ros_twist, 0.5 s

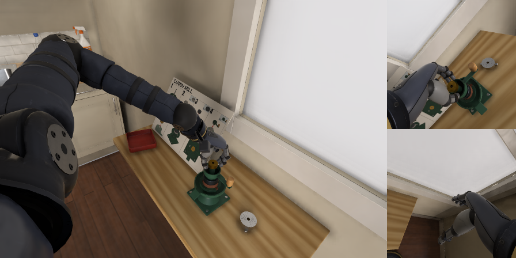R 546 17 549, 0 0 -100, 100 0 0, 96, tips 15 -12 123, 21 106 124, 4 106 125, -13 107 122, -28 104 102. L 440 429 178, -1 0 -100, -100 -4 1, 36, tips 15 -21 125, 24 -73 125, 6 -72 126, -10 -40 63, -22 -39 57. Camera 195 12 661, 30 75 -59, 94 -34 5

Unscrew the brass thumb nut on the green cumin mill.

right_twist: {linear: {x: 0.000, y: 0.000, z: 0.000}, angular: {x: 0.00, y: 0.00, z: 0.00}}
right_gripper: {position: 0.096}
right_thumb: {thumb_x: 0.000, thumb_y: 0.000, thumb_z: 0.000}
right_index: {index_x: 0.000, index_y: 0.000, index_z: 0.000}
right_middle: {middle_x: 0.000, middle_y: 0.000, middle_z: 0.000}
right_ring: {ring_x: 0.000, ring_y: 0.000, ring_z: 0.000}
right_little: {little_x: 0.000, little_y: 0.000, little_z: 0.000}
left_twist: {linear: {x: 0.001, y: 0.001, z: 0.000}, angular: {x: 0.00, y: 0.00, z: -0.98}}
left_gripper: {position: 0.036}
left_thumb: {thumb_x: 0.000, thumb_y: 0.000, thumb_z: 0.000}
left_index: {index_x: 0.000, index_y: 0.000, index_z: 0.000}
left_middle: {middle_x: 0.000, middle_y: 0.000, middle_z: 0.000}
left_ring: {ring_x: 0.000, ring_y: 0.001, ring_z: 0.005}
left_little: {little_x: 0.000, little_y: 0.000, little_z: 0.004}
